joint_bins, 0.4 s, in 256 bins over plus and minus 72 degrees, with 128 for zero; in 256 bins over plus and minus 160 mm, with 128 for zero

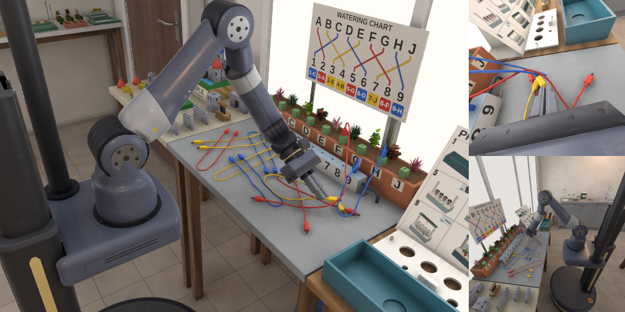R joints 3 54 94 -80 50 -41, 529 -197 870, 18 -77 -62, -98 -22 -1, 2. Torso joints 518. Base. Camera -159 -787 1532, 48 70 -53, 83 -55 1

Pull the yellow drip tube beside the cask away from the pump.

134 135 119 144 131 125 0 128 128 128 128
